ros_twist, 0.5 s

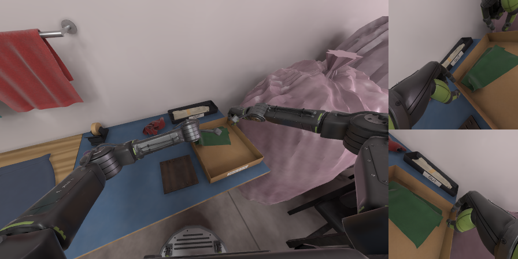R 646 -247 913, 21 4 -98, 93 31 21, 11, tips 15 29 124, 15 65 125, 7 44 74, -10 40 66, -21 39 59. L 561 -33 912, 20 -1 -98, -98 7 -20, 11, tips 15 -28 124, 15 -66 125, 7 -43 74, -10 -40 66, -21 -39 60. Base. Head -3 46. Camera 105 -6 1423, 69 -3 -72, -5 -100 0

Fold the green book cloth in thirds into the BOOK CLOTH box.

right_twist: {linear: {x: 0.000, y: 0.000, z: 0.000}, angular: {x: 0.00, y: 0.00, z: 0.00}}
right_gripper: {position: 0.010}
right_thumb: {thumb_x: 0.000, thumb_y: 0.000, thumb_z: 0.000}
right_index: {index_x: 0.000, index_y: 0.000, index_z: 0.000}
right_middle: {middle_x: 0.000, middle_y: 0.000, middle_z: 0.000}
right_ring: {ring_x: 0.000, ring_y: 0.000, ring_z: 0.000}
right_little: {little_x: 0.000, little_y: 0.000, little_z: 0.000}
left_twist: {linear: {x: 0.003, y: -0.019, z: -0.011}, angular: {x: 0.12, y: -0.22, z: 0.05}}
left_gripper: {position: 0.013}
left_thumb: {thumb_x: 0.000, thumb_y: 0.000, thumb_z: 0.000}
left_index: {index_x: 0.000, index_y: 0.000, index_z: 0.000}
left_middle: {middle_x: 0.000, middle_y: 0.000, middle_z: 0.000}
left_ring: {ring_x: 0.000, ring_y: 0.000, ring_z: 0.000}
left_little: {little_x: 0.000, little_y: 0.000, little_z: 0.000}
cmd_vel: {linear: {x: 0.000, y: 0.000}, angular: {z: 0.000}}
head: {pan: 0.00, tilt: 0.00}
